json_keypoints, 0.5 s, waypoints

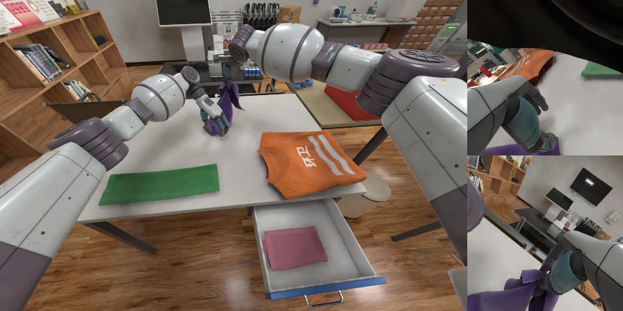R 1007 -57 1001, 18 3 -98, 97 17 18, 1, tips 21 46 154, 29 68 155, 5 67 155. L 829 21 852, -7 -9 -99, 58 81 -11, 52, tips 22 -22 153, 30 -94 154, 6 -94 155. Base. Head -6 49. Camera 226 -8 1350, 66 -6 -75, -10 -100 0
{"right": {"points": [986.1, -60.5, 1119.4, 997.2, -58.7, 999.5, 1017.8, -55.0, 1003.3], "thumb": [21.4, 46.2, 154.1], "index": [29.1, 68.3, 154.9], "middle": [5.3, 67.3, 155.4]}, "left": {"points": [837.6, 31.4, 971.5, 850.2, 50.2, 848.3, 808.8, -8.0, 856.2], "thumb": [21.6, -21.8, 153.4], "index": [29.6, -94.0, 154.5], "middle": [6.3, -94.2, 154.5]}, "base": [0.0, 0.0, 0.000], "head": [-0.098, 0.851]}

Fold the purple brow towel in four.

{"right": {"points": [983.4, -57.3, 1118.2, 994.6, -55.3, 998.3, 1014.0, -51.8, 1001.8], "thumb": [24.9, 77.4, 141.5], "index": [28.8, 50.3, 147.3], "middle": [6.5, 55.5, 149.6]}, "left": {"points": [839.7, 30.4, 968.3, 852.6, 49.4, 845.1, 811.1, -9.1, 852.9], "thumb": [21.5, -22.0, 153.4], "index": [29.8, -94.8, 154.7]}, "base": [-0.1, 0.0, 0.000], "head": [-0.099, 0.852]}
